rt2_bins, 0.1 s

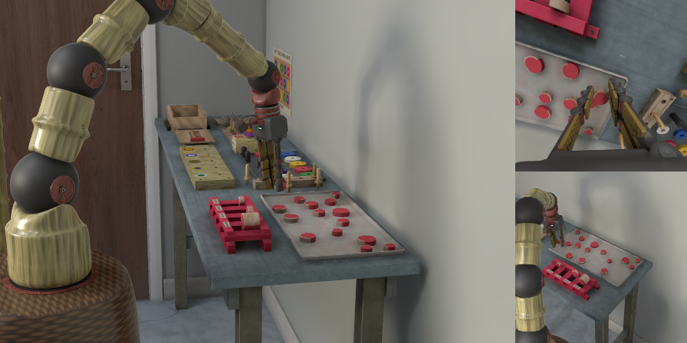R 664 201 59, 11 -3 -99, -6 100 -4, 28. Base. Camera -275 -1408 600, 47 84 -27, 88 -48 1

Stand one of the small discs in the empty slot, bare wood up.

0 121 124 132 113 115 163 218 128 128 128
